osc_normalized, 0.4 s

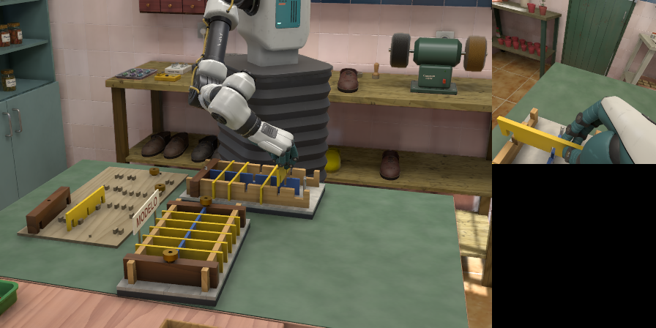R 489 -234 117, -28 34 -90, 67 74 7, 0, tips 16 40 124, 24 55 126, 7 55 125, -10 38 59, -21 40 55. Base. Camera 1788 -937 640, -86 39 -34, 42 91 0

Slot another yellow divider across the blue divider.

[0.001, 0.003, -0.059, 0.007, -0.011, -0.003, 1.00, 0.000, 0.000, 0.000, 0.000, 0.000, 0.000, 0.000, 0.000, 0.000, 0.000, 0.000, 0.000, 0.000, 0.000, 0.000, 0.000, 0.000, 0.000]
